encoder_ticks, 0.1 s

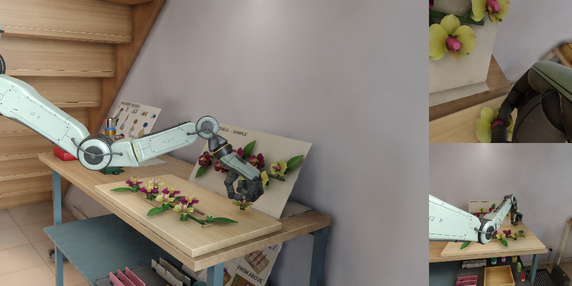R joints 11 49 62 -12 -76 19, 848 -172 59, 0 0 -100, 86 -51 0, 0, tips 22 40 129, 24 67 132, 8 52 77, -13 50 69. Torso joints 546. Camera 424 -1309 481, 26 95 -19, 96 -26 5
2171,2604,2754,1906,1185,2268,0,22,40,129,24,67,132,8,52,77,-13,50,69,546

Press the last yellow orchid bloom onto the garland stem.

2175,2607,2793,1911,1144,2255,0,23,48,126,26,60,128,8,53,77,-13,50,69,546
